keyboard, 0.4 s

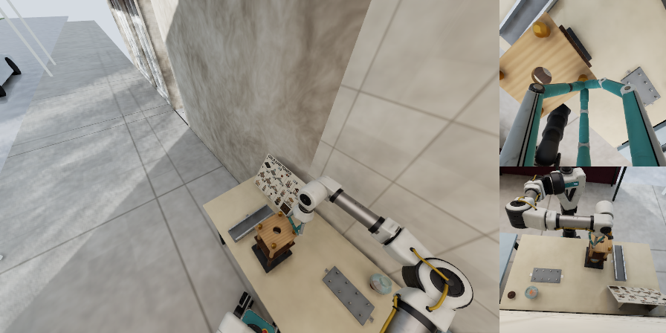R 221 789 352, 0 100 1, 82 1 -58, 0, tips 0 -1 198, 5 6 199, -5 6 199. Base. Camera 1149, 0 71 70, 100 0 0

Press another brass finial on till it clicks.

> a1 r14 w2 thumb 0 1 0 middle 0 -1 0
